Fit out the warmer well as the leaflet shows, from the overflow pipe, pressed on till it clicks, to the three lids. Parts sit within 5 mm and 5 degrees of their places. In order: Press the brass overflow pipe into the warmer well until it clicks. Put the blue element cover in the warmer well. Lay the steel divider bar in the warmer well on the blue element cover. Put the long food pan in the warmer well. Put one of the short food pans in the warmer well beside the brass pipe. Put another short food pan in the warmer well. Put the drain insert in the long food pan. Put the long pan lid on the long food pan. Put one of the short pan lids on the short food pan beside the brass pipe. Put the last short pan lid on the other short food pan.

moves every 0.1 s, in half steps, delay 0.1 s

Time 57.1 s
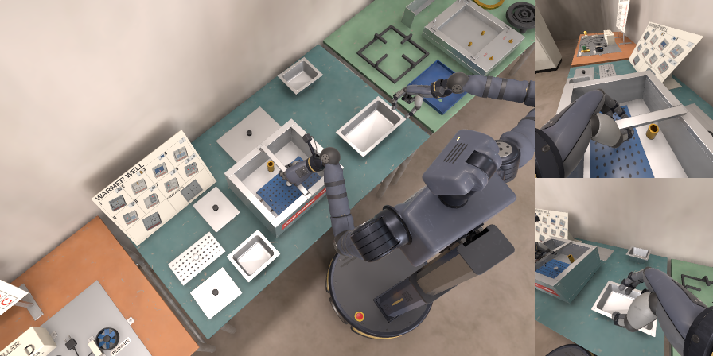C568 R619865462459582460430500571043t515518624i524576626m506575625r490540566l478539560e729810433 L508891414460582542574501568007t516470625i516440626m506455563r490458556l478458551e562885340

L498488501
L499490498
L502494499t502488496
hold
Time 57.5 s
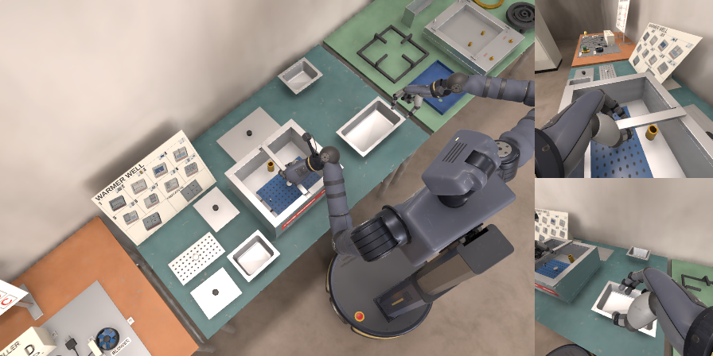C568 R619865462460582460430500571043t515518624i524576626m506575625r490540566l478539560e729810433 L507889415460582542574501568007t515470625i516440626m506455563r490458556l478458551e560885340

hold
hold
L499502498502494499500
L500502500503488497500
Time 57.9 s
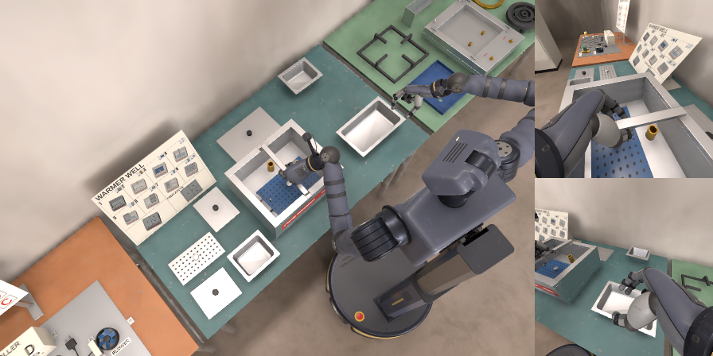C568 R619865462459582460430500571043t515518624i524576626m506575625r490540566l478539560e729810433 L507889415460582542573501568007t515470624i516440626m506455563r490458556l478458551e561884341

L500502500502490499500
L500500500
hold
hold
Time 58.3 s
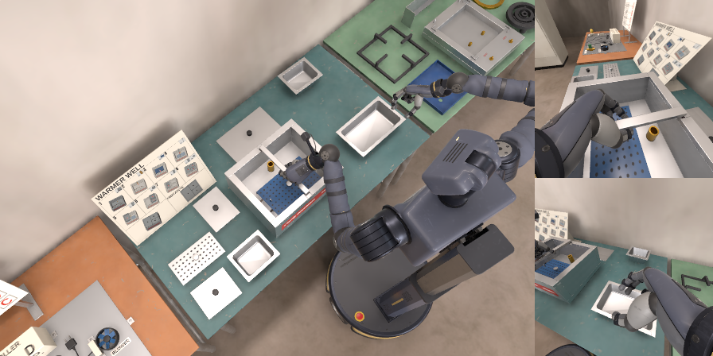C568 R619865462459582460430500571043t515518624i524576626m506575625r490540566l478539560e729810433 L507890415458582540569500572007t515470624i516440626m506455563r490458556l478458551e562884342

L500500500500498500500
L500502500
L500502500499498498500
L500504500
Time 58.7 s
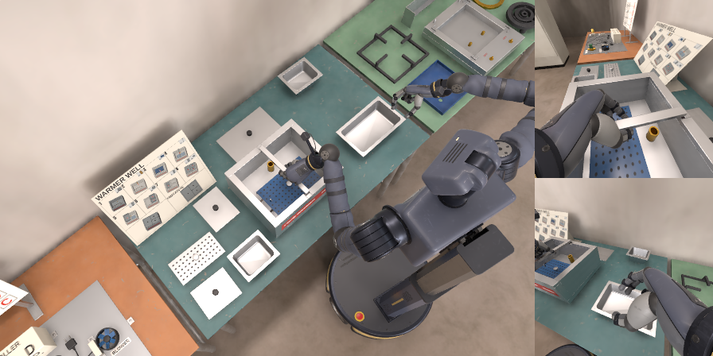C568 R619865462459582460430500571043t515518624i524576626m506575625r490540566l478539560e729810433 L507890414458582540569500573007t515470624i516440626m506455563r490458556l478458551e562884343

L500504500
L502506499
L502506499
L503506500t503488497
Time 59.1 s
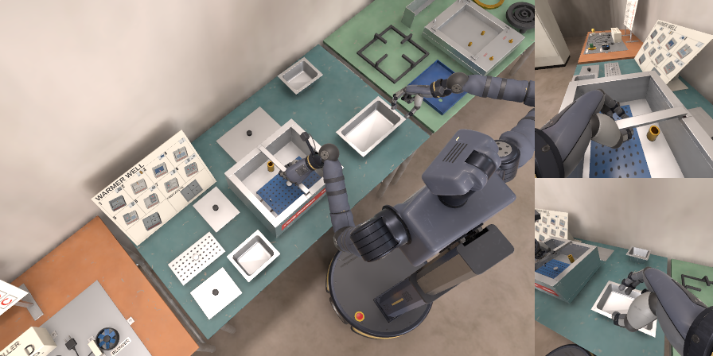C568 R619865462459582460430500571043t515518624i524576626m506575625r490540566l478539560e729810433 L507891414458582539568500573007t516470624i516440626m506455563r490458556l478458551e562884343

L500508500500500500500
L497510497
L499510498
L500512500
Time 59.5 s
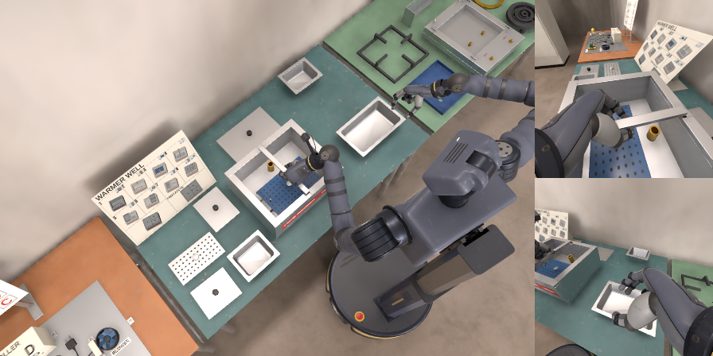C568 R620865462459582460430500571043t515518624i524576626m506575625r490540566l478539560e729810433 L507891414458582540568500573007t517470624i516440626m506455563r490458556l478458551e562884342

Lt500489497
hold
hold
L498504501
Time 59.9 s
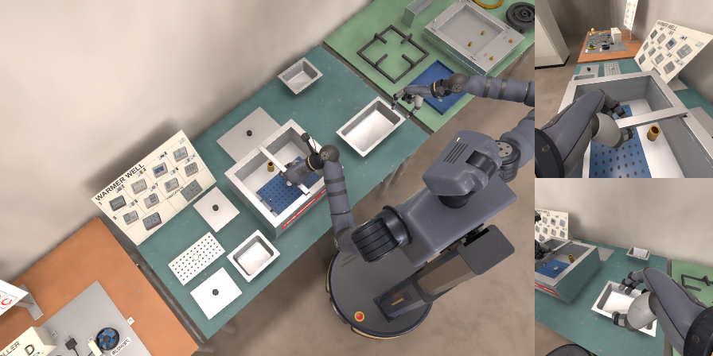C568 R619865462459582460430500571043t515518624i524576626m506575625r490540566l478539560e729810433 L507891414458582539568500573007t518470624i516440626m506455563r490458556l478458551e562884342

L500498500
L500492500
L500488500
hold
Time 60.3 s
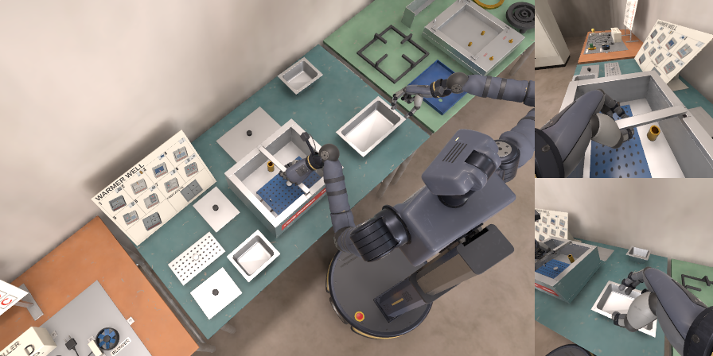C568 R619865462460582460430500571043t515518624i524576626m506575625r490540566l478539560e729810433 L507890414459582539568500573007t517470624i516440626m506455563r490458556l478458551e562884343

L500494500
hold
hold
hold
L502500499498504504500
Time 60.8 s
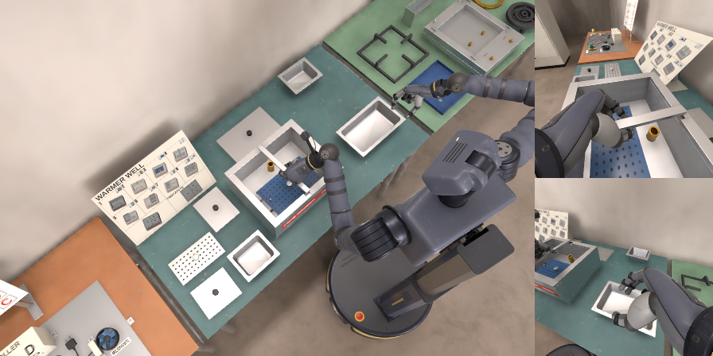C568 R619865462459582460430500571043t515518624i524576626m506575625r490540566l478539560e729810433 L507889415458582539568500573007t517470624i516440626m506455563r490458556l478458551e562884343

L502502499495506507500
L502504499
hold
L500506500t499488497
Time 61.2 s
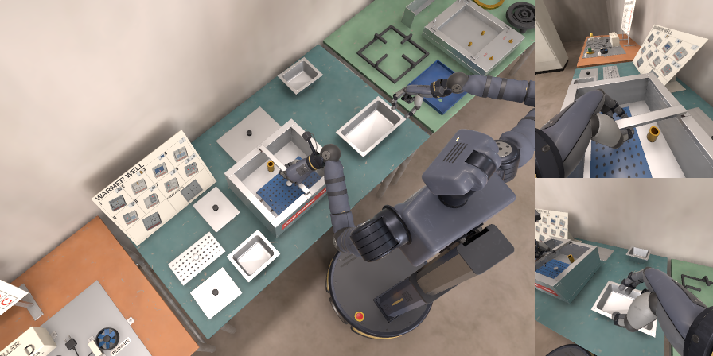C568 R619865462459582460430500571043t515518624i524576626m506575625r490540566l478539560e729810433 L508890414457582538570503571007t517470624i516440626m506455563r490458556l478458551e562884342

L500508500
L503506500
L503504500
L499504498
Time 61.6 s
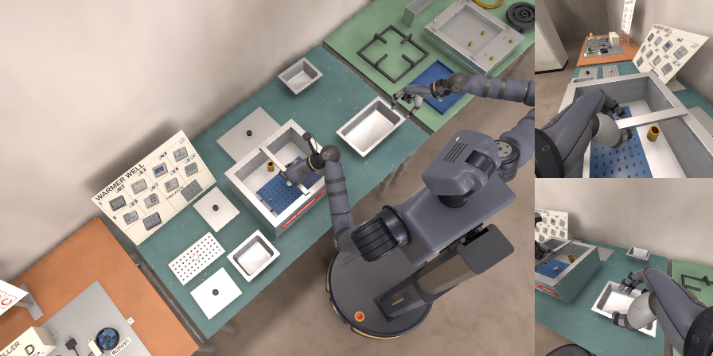C568 R619865462459582460430500571043t515518624i524576626m506575625r490540566l478539560e729810433 L508891415457582538570503571008t516470624i516440626m506455563r490458556l478458551e562884342

L496504495
L497504497
L500504500
L501504502
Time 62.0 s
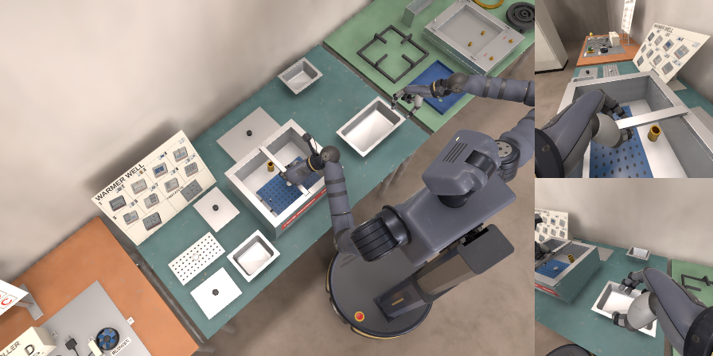C568 R619865462459582460430500571043t515518624i524576626m506575625r490540566l478539560e729810433 L507892414457582538570503571008t516470624i516440626m506455563r490458556l478458551e562884341

hold
hold
hold
L502502499t503479493i504521492m500500501r500500501l501500501
L500506500t502479493i503520492l500500501
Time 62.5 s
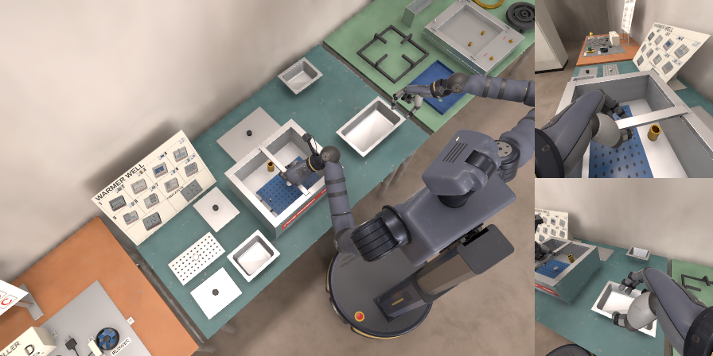C568 R619865462459582460430500571043t515518624i524576626m506575625r490540566l478539560e729810433 L508893414457582538570503571007t516470624i516440626m506455563r490458556l478458551e562884341

L500506500t500493498i500507498r499500500
L500502500498500501500t499501500i499499500m500500499r500500499l500500499
Lt500503500i500497500l500500499
Lt500504500i500497500
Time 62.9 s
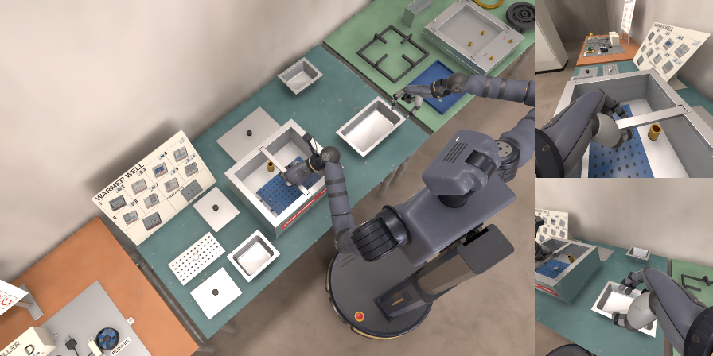C568 R619865462459582460430500571043t515518624i524576626m506575625r490540566l478539560e729810433 L508894414457582538570504571010t516472624i515438626m507455563r490458556l478458551e563885341

Lt500504500i500496500
Lt500506500i500492500m500501505r500501504l501502502
Lt500503500m500501504l501502505
Lm500501507r500501507l501501504
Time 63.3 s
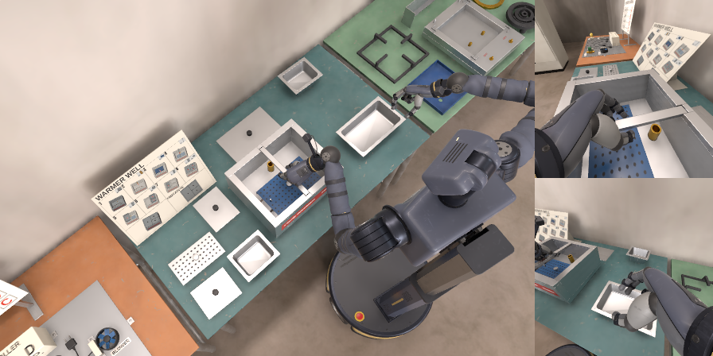C568 R619865462459582460430500571043t515518624i524576626m506575625r490540566l478539560e729810433 L508894414457582538570504571018t516476624i515432626m507456565r490459558l478460552e563885341

Lt499500500m500500506r500501505l500500503
Lm500500506r500501505l500500502
Lm500500502r500500502l500500503
Lm500500502r500500502l500500503
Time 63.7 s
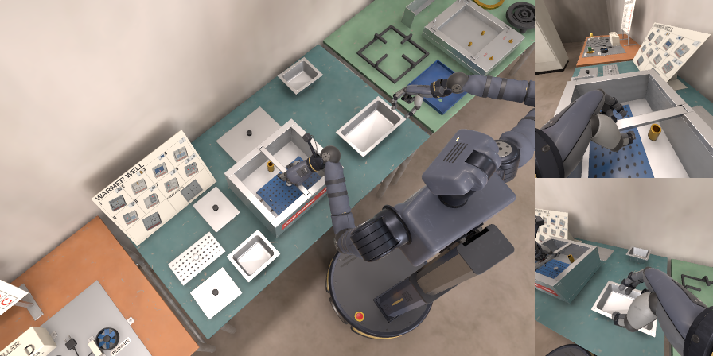C568 R619865462459582460430500571043t515518624i524576626m506575625r490540566l478539560e729810433 L508894414457582538570504571019t515477624i515429626m507456573r490460565l478460557e562885341

Ll500500504
Ll501500503
Ll501501503
Ll500501500
Ll500500499
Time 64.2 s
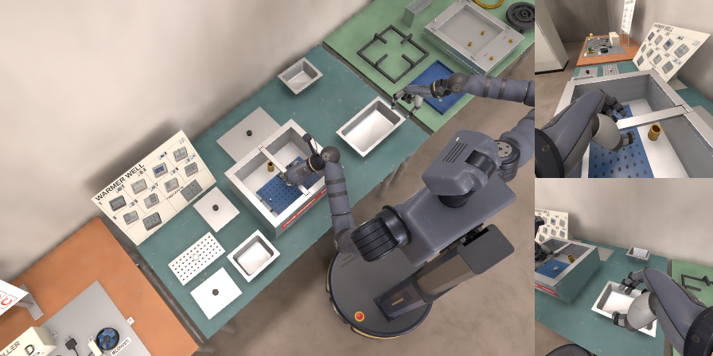C568 R619865462459582460430500571043t515518624i524576626m506575625r490540566l478539560e729810433 L508894414457582538570504571019t515477624i515429626m507456574r490460566l479461561e562885341

Rt500497501i499504501m500502501r500500501
Rt500488502i499514502m499510502r500498512l501499504 Ll500500499
Rt500478500i498522500m499520501r498513541l501501525 Ll500500499
Rt500475498i497521498m498523500r496539553l497524545
Rt500482497i498515496m498521498r497564539l492558538
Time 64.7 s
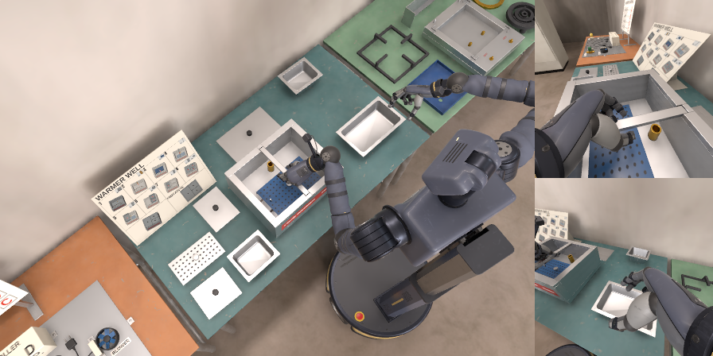C568 R619865462459582460430500571076t515502625i523594627m506590627r489543596l480537577e729810433 L508894414457582538570504571019t515477624i515429626m507456574r490460566l479461560e562885341

Rr500547515l492561515
Ri500503499r501524500l496537498
Rm500501500r501512498l500513495
Rl501504498
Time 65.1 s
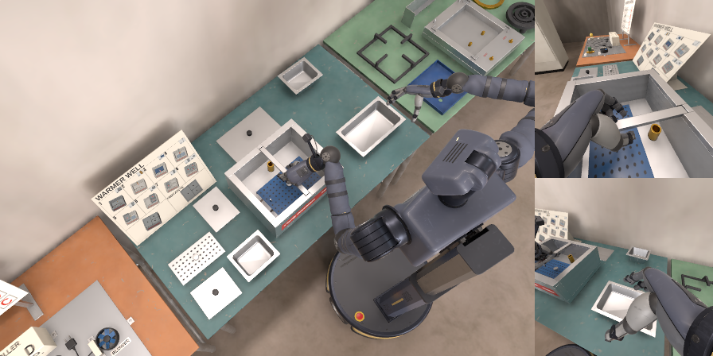C568 R619865462459582460430500571096t515488623i521604625m504607625r488602623l471601604e729810433 L508894414457582538570504571019t515477624i515429626m507456574r490460566l479461560e563885341

Rr500505499l501503498
hold
R500504500501502502500t500511502i500495501m500495500r500495500l500495503 L500494500l501500499
R500514497510504502500t500518502i500488501m500488500r500488500l500489505 L500476500e489498506
R501526494517506502500t500516501i500487501m500488500r500489500l500489504 L497458497502502499500
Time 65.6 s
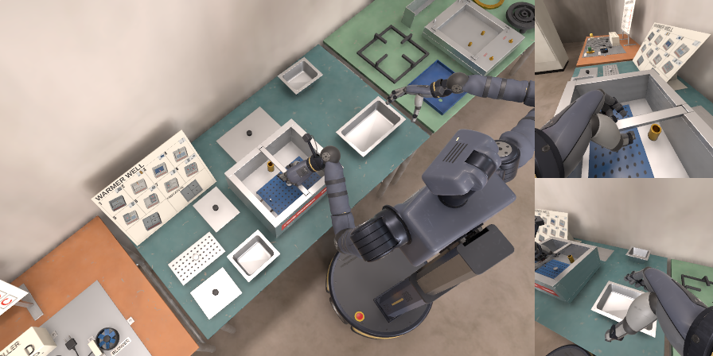C568 R619866462458582461430499572093t515494624i521602625m504603625r488603622l473597606e729810433 L508893414457582538570504571019t515477624i515429626m507456574r490460566l479461559e562884341

R502534493521506504500t500511500i500489500m500488500r500489500l500488502 L486448489502510499500l500500501
R502536493524508504500t500511500i500489500m500488500r500489500l500488501 L473444483503516500500
R501536492524508504500t500514500i500489500m500488500r500489500l500488500 L468444480506520501500
R501532492522506502500t500512500i500489500m500488500r500489500l500496500 L468446477506520501500
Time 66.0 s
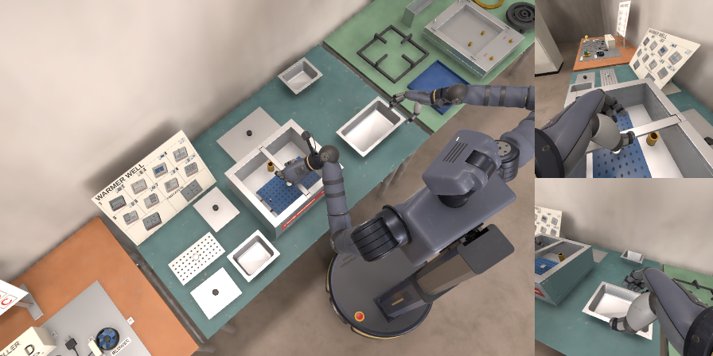C568 R620872461455586474434488574064t515509625i521587626m504589625r488590622l473582609e730811432 L505883413459581542574503567019t515477624i515429626m507456574r490460566l479461560e558884341

R499530493521506504500t500503500i500489500m500488500r500488500l500497500 L470450475504520499500e461498475
R501530494521506504500t500502500i500495500m500495500r500495500l500498500 L470452475503522500500
R501534494521506504500t500499500r500494500 L467448472504524499500
R501538494524508504500t500510498i500495499m500498499 L466444468506524501500
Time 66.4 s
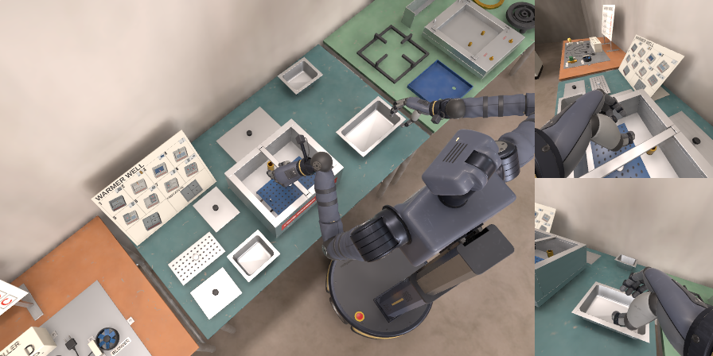C568 R620880460452587492438473574041t515519625i521575626m504575625r488576622l473575609e730816430 L498871407468580551585501552019t515477624i515429626m507456574r490460566l479461560e549883334

R499540493527508504500t500501500i500498500m500499500e500552484 L465440464506526501500
R501544492531508506500t501510498i500494499m500496499 L463436458507532499500
R502552490533510506500t500497500i500501500m500499500 L461428452507536499500e445484464
R500556490533512506500i500501500m500499500 L462426446507536499500e442480467
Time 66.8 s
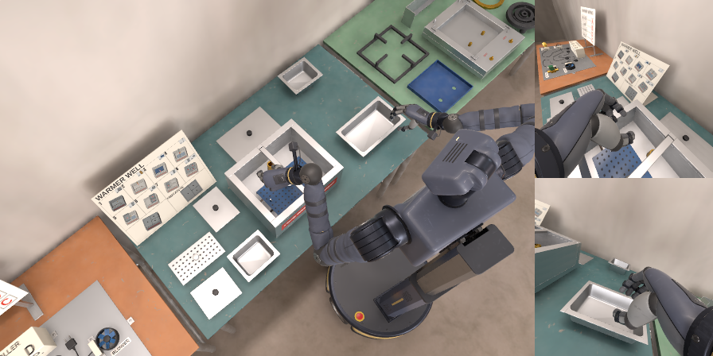C568 R620889460449585512444456570030t516526624i521570625m504573625r488573622l473575609e730828426 L491857400481577561595498533019t515477624i515429626m507456574r490460566l479461560e539881328

R498556488535512505500t499495501 L463426445507536499500e445476473
R500558490536510507500 L468426444508536501500e447476479
R501558489536510507500 L472424443508536501500e445470480
R501558489535510505500 L475426440509538498500e435458455
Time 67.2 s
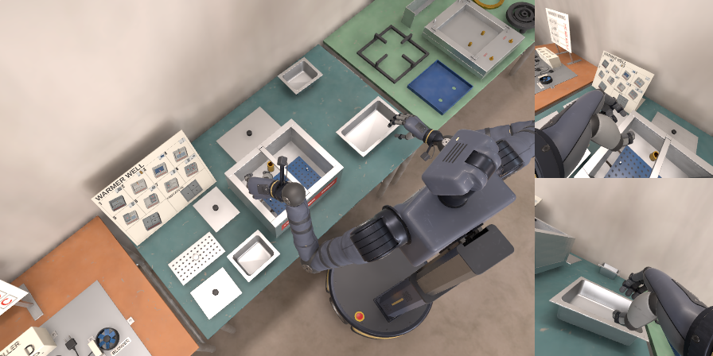C568 R620901459447576537452437561036t515521624i521572625m504572625r488573622l473575609e727844419 L484841388498574568600498506019t515477624i515429626m507456574r490460566l479461560e527876323

R500556490532510505500 L477428439509538498500e428446424
R498548491527508504500 L480428434508538501500e436440408
R499536493521506504500 L486426432507538499500e447436409
R500520497513504503500 L490424431509538498500e458432413
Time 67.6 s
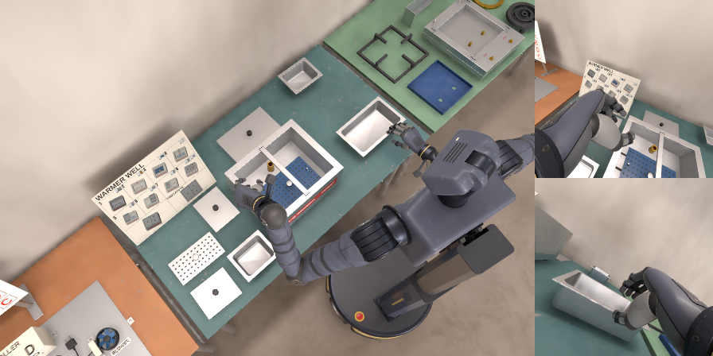C568 R620911458447565555458424550036t515521624i521572625m504572625r488573622l473575609e723854414 L480828376514570570598498482019t515477624i515429626m507456574r490460566l479461560e516867310

L493424431509538498500e468432415
R500500500 L496426431509536498500e476432422
L498430434507534499500e483436434
L500448449506526501500e487454462
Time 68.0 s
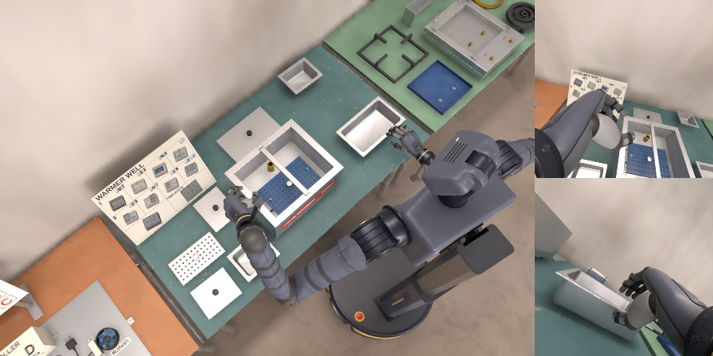C568 R620913457447561559460421546036t515521624i521572625m504572625r488573622l473575609e721857412 L479809359536566566589499454019t515477624i515429626m507456574r490460566l479461560e508848288

L499466467504516499500e490474485
L502484486502508499500
L501492494500504500500
hold
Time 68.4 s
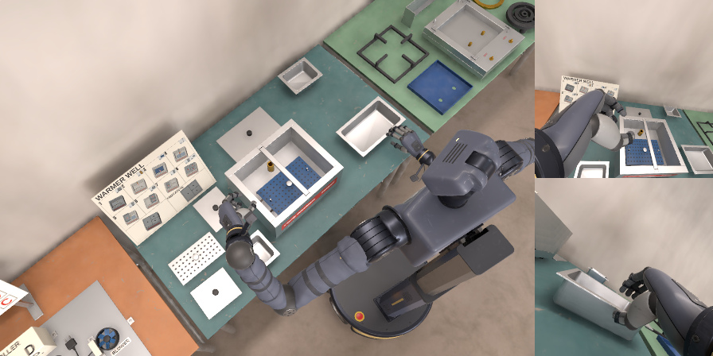C568 R620913457447561559460421546036t515521624i521572625m504572625r488573622l473575609e721857413 L480803353543564564583500444019t515477624i515429626m507456574r490460566l479461560e507845286

hold
hold
R497514505
R492526512500500497500
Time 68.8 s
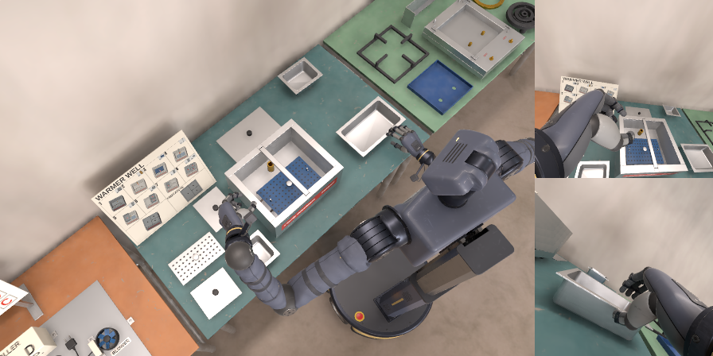C568 R620913457447561559460421546036t515521624i521572625m504572625r488573622l473575609e721857413 L480803352543564564583500444019t515477624i515429626m507456574r490460566l479461560e507845286

R488532517
R484528518t500505500i500496500m500496500r500495500l500497500
R485524517500502500500r500494500l500496500
R487518516t500505500i500495500m500496500r500494500l500496500 L500500500
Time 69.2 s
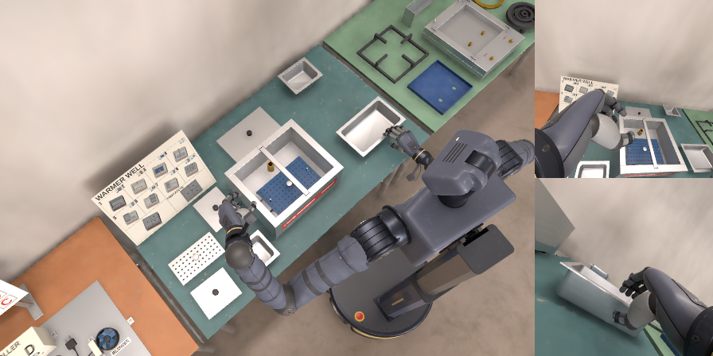C568 R617919460448562559459421546034t515522624i521571625m504572625r488571622l473574609e716861413 L480803353543564564583500444019t515477624i515429626m507456574r490460566l479461560e507845286

R492508509t500504500i500495500m500496500r500494500l500495500
Rt500504500i500501500m500496500r500494500l500495500
Rt500504500i500501500m500495500r500500499l500495500
Rt500504500m500501500r500501499l500495500
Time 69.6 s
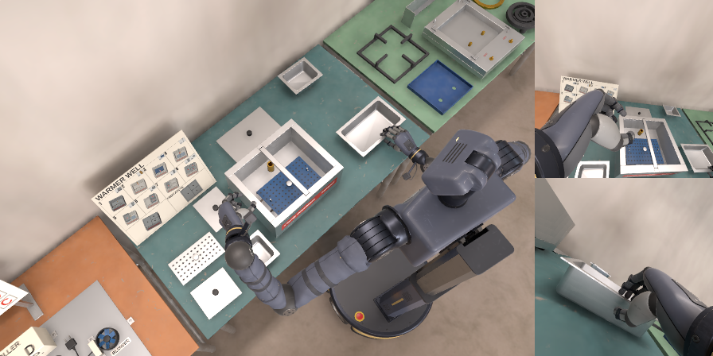C568 R615921463448561560460421546023t515529624i521567625m504566625r488564622l473567609e714863413 L480803353543564564583500444019t515477624i515429626m507456574r490460566l479461560e507845286

Rt500504500l500495500
Rt500504500l500494500
Rt500504500l500494500
Rt500504500l500494500
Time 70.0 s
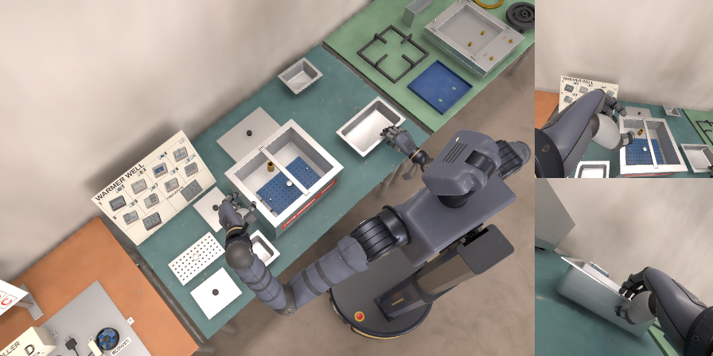C568 R616921462449562560459421546019t515534624i521568625m504568625r488566622l472560609e714863413 L480803353543564564583500444019t515477624i515429626m507456574r490460566l479461560e507845286

Rt500504500l500494500
Rt500504500
Rt500504500l500499500
R501502502t500504500
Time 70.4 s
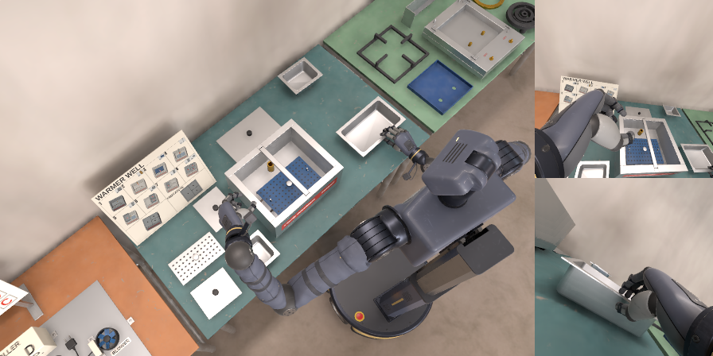C568 R616921462449562560459421546015t515539624i521568625m504568625r488566622l472555610e714863413 L480803353543564564583500444019t515477624i515429626m507456574r490460566l479461560e507845286

Rt500504500
Rt500506497i500496499m500498499l500509499
hold
Rt500504498i500494499m500496499l500506500
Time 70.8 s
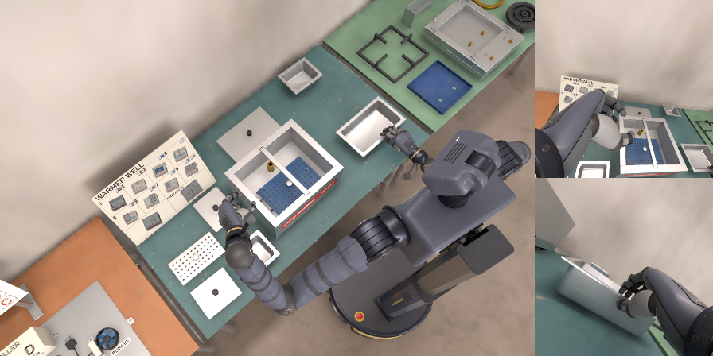C568 R616921463449562560459421546008t516545623i521567625m504568625r488566622l472560609e714863413 L480803353543564564583500444019t515477624i515429626m507456574r490460566l479461560e507845286

Rt500503499
Rt500504499i500494499r500499500
Rt501505498
Rt501506498i499494499m500496499
R502490499t501507497i499493498r500498500
R500470497t501508497
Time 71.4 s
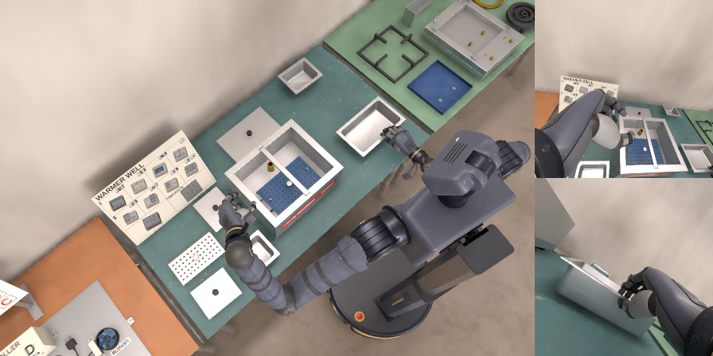C568 R616921463449562560459421546005t516546622i521566625m504566625r488566622l472563609e714863413 L479803353543564564583500444019t515477624i515429626m507456574r490460566l479461560e507845286

R490444498500496500500t501510496i500493498
R475420492500488500500t501511495r500498499
R463406486500482500500t501511495m500497499
R455402482500478500500t501513494i500494498l500499500
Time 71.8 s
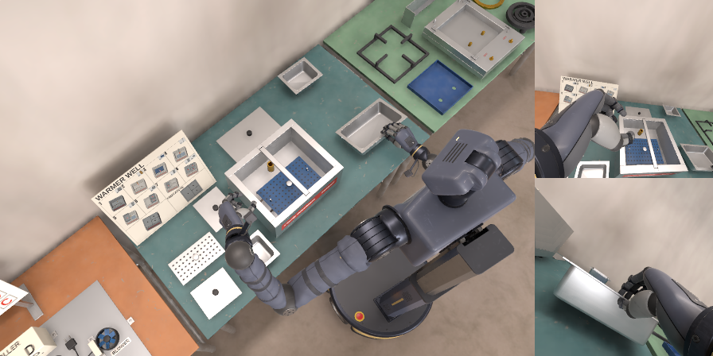C568 R612908461446562557457422544001t516548622i521563625m504564624r488563621l472563609e719857416 L480803353543564564583500444019t515477624i515429626m507456574r490460566l479461560e507845286

R448404480501476502500i500493498m500498499
R444404478501474502500t501513494i500492497m500498499
R443406477501474502500i500491497
R439416475500472500500t502509496i499492498
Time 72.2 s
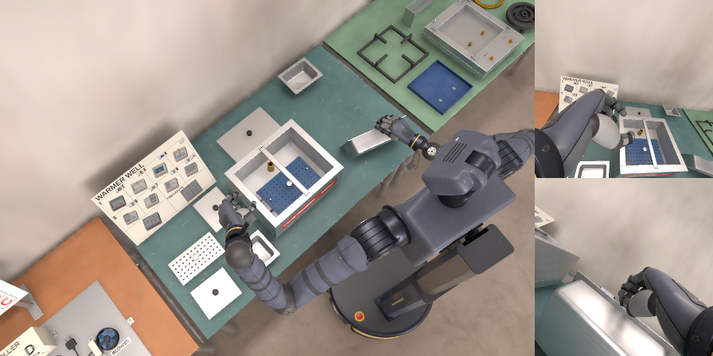C568 R602890457438562548451421537000t516553619i521562624m504561623r488563621l472562609e720853420 L480803353543564564583500444019t515477624i515429626m507456574r490460566l479461560e507845286

R433420474500470500500t499489505i500501501m500501502r500499501l500496500e476484543
R429422475498470501500t499489505i500499501m500499502r500497501l500494500e467484552
R426426472498470501500i500498501m500498502r500497501l500494500e458482557
R424428469500468500500i500497500m500496500r500495500l500494500e449478561
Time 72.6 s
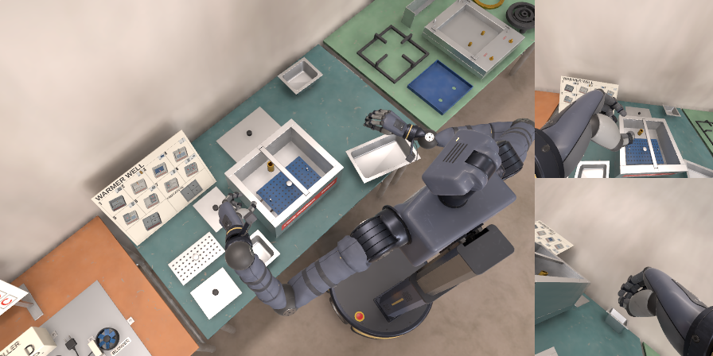C568 R588873451429562534444421526000t515547623i521562625m504561625r488562621l472559610e715849429 L480803353543564564583500444019t515477624i515429626m507456574r490460566l479461560e507845286

R429436473500470500500i500495500m500495500r500495500e447474561
R459464484500482500500i500495500m500495500r500495500
Ri500495500m500495500r500495500
R503500500i500495500m500495500r500495500
